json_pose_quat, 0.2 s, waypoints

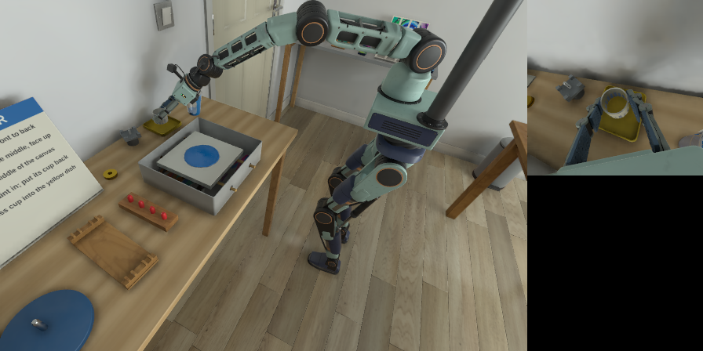R 812 360 61, 63 33 -70, 47 -88 0, 53. Base. Camera 107 1002 641, 26 -66 -70, -89 -44 9
{"arm": {"position": [0.812, 0.360, 0.061], "rotation": [0.092, -0.896, -0.224, -0.373], "gripper": 0.053}, "base": [0.000, 0.000, 0.000]}

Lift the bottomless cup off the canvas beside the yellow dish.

{"arm": {"position": [0.815, 0.362, 0.057], "rotation": [0.092, -0.895, -0.224, -0.374], "gripper": 0.051}}
